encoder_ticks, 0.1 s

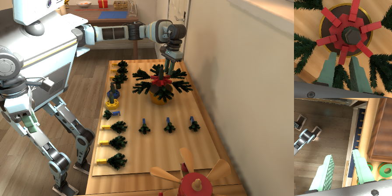R joints 124 60 -63 126 -70 112 19, 383 -269 275, 1 1 -100, 79 -62 0, 34. L joints 112 54 -67 80 -88 105 -92, 560 384 179, -7 -15 -99, -88 47 -1, 24. Torso joints 359. Base. Camera 890 -481 700, -37 70 -61, 88 47 0
3454,2726,1335,3481,1248,3325,2262,34,3324,2664,1282,2953,1045,3242,996,24,359,0,0,2048

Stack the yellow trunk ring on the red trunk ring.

3411,2711,1375,3473,1243,3349,2267,34,3307,2653,1299,2939,1034,3256,991,24,377,0,0,2048
